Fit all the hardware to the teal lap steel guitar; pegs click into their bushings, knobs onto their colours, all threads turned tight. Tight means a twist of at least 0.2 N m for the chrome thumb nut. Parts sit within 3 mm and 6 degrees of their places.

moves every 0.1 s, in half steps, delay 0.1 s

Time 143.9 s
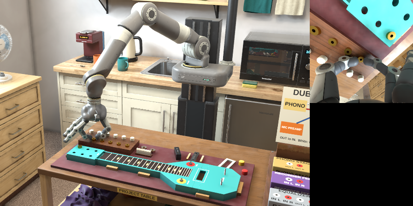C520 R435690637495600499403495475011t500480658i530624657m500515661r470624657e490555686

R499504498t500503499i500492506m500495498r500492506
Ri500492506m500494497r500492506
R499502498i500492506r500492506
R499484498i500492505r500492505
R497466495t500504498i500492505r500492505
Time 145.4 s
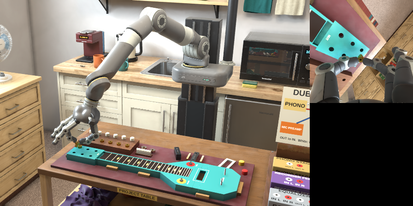C520 R421681606465593488412463470010t500480658i530595676m500514660r470598675e500562670

R495518491
R497510495
hold
hold
hold
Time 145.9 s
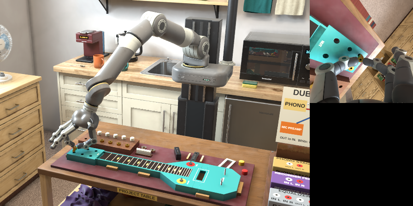C520 R421684605463592488413461470010t500480658i530594677m500514660r470596676e500564669

R499506498
R496510497504502495500
R495512498509504491500
R496512497508502494500
R500512496504500495500
R497510495505500488500
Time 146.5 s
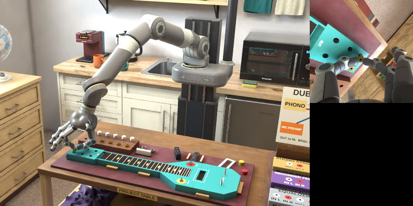C520 R421686605467594492411467469010t500480658i530594677m500514660r470596676e499568668

R491508496507500478500
R488508495509500473500
R487508493510500470500
R487510491509500473500
R484512490504500478500
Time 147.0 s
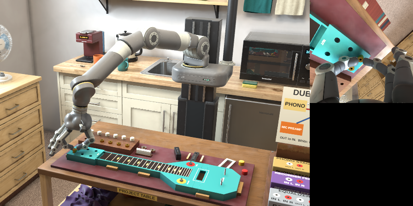C520 R420687605488599500406489468010t500480658i530594677m500514660r470596676e490588669

R486512489502500486500
hold
R491508491
hold
hold
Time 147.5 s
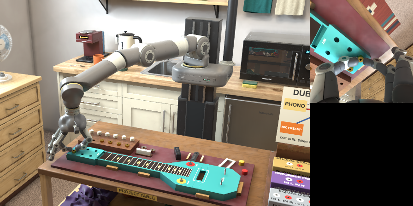C520 R419689605497600501405497467010t500480658i530594677m500514660r470596676e488600669

R493504490t500503499m500496499r500499500
Rt500501500m500499500r500499500
Rt500499500m500501500r500501500
R492500493t500497500m500503500r500501500
R492492493t500496500m500504500
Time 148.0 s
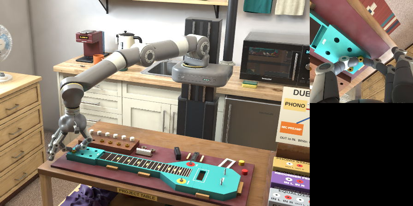C520 R419688605497600501405497468011t500480658i530594677m500514660r470596676e488599669

R493484495500502500500t500494500i500510495m500508500r500509495
R505478504502508499500t500496500i500517491r500516491
R518476518502520499500i500523486r500520487
R529482530500538500500i500519487r500518487
R536492540499556503500i500512491r500513490e518366531
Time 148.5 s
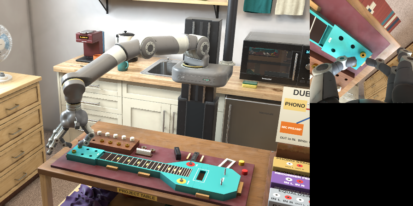C520 R422683608497600502402497478024t500475658i530614666m500522660r470613666e490581671

R542498546500566504500i500507494r500509493
R549502551500576504500i500504496
R555504555500584504500
R556506557503586505500i500504496
R553508556505582504500i500505496
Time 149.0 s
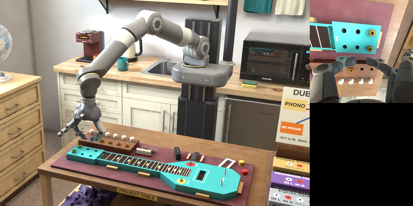C520 R435681623494600503412493547025t500474658i530620661m500523660r470624657e500558673

R545510549504566503500
R536514540503546501500
R522522525503524501500
R509524509
R504516498502500499500
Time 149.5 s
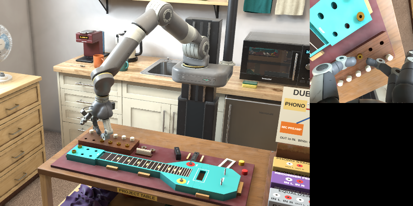C520 R445684634493599508442490581025t500474658i530625657m500523660r470624657e507552671

R501508497
hold
hold
hold
R500516496502500499500t500505500m500495500
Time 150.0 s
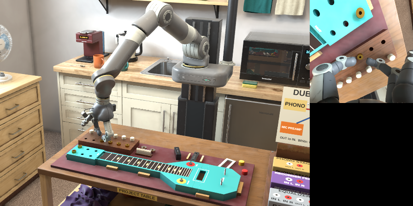C520 R445686634494599508442490581025t500474658i530625657m500523660r470624657e507553671

R501528497
R500526496t500505500m500495500
R498514496t500504500m500495500
R499506498t500503500m500495500
Rt500503500m500495500
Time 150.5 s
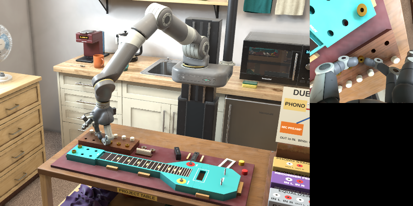C520 R446690634494599509442489581012t500480658i530625657m500516660r470624657e506556669

R498504496t500499500m500499500
Rt500501498i500498501m500497498r500499501
Rt500502498i500495505m500496497r500496504
Ri500493506r500493506
R498500496t500504499i500492506m500495498r500492507
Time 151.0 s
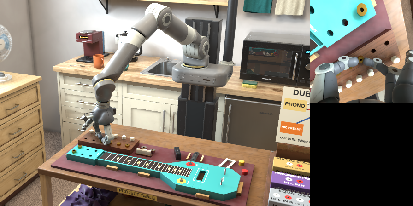C520 R446690634494599509442489581011t500480658i530621660m500515660r470621660e506556669

R498484496i500492506m500494498r500492506
R497466495501496502500i500492506r500492506
R492458484505472504500t500504498i500492505r500494505
R485462470511444508500i500492505m500494497r500498501
R476476458514422515500i500492505r500499500
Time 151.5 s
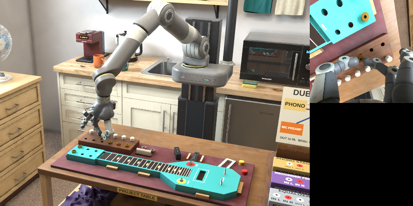C520 R445682632490599510431486571010t500481658i530609669m500514660r470609670e508552670

R475492452513410520500i500492505r500498501e521476503
R475500452508404525500i500492505r500494503e517470511
R472504454504402525500i500493503r500493504
R472510454499404525500
R474516457496412522500i500497501r500494503
